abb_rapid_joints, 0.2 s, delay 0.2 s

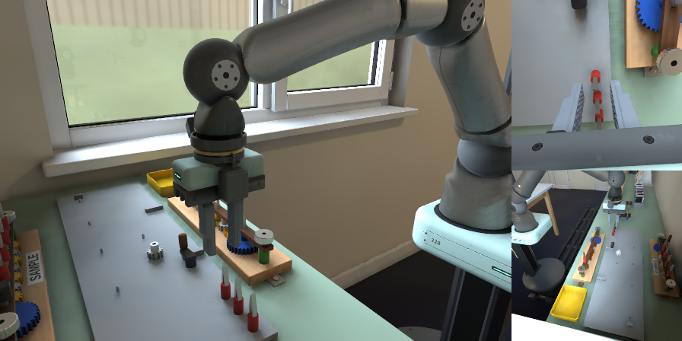R joints -5 42 -16 68 12 71 79, 669 -46 892, 0 0 -100, -100 -1 0, 28. Torso joints 386. Camera 863 333 1143, -52 -79 -33, -84 55 0
MoveAbsJ [-4.9,41.7,-16.3,68.4,11.6,71.2,78.6], vmax, fine, tool0;
g_MoveTo 27.8;
Set_torso [385.5];

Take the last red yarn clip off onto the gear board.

MoveAbsJ [2.2,38.2,-17.4,68.2,11.2,75.1,70.9], vmax, fine, tool0;
